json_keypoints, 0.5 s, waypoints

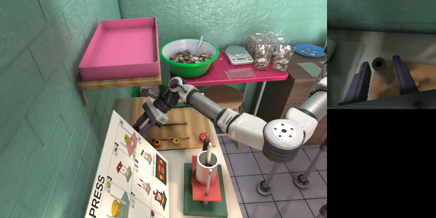R 910 -135 87, 76 13 -63, 17 -99 -1, 34. Base. Camera 919 444 678, -15 -74 -65, -97 23 -5
{"arm": {"points": [817.9, -150.8, 162.3, 905.0, -107.8, 86.8, 914.0, -161.5, 86.3]}, "base": [0.0, 0.0, 0.000]}

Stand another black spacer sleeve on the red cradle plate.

{"arm": {"points": [819.0, -150.0, 160.9, 908.4, -120.2, 85.3, 913.1, -148.2, 85.1]}, "base": [0.2, 0.2, 0.000]}
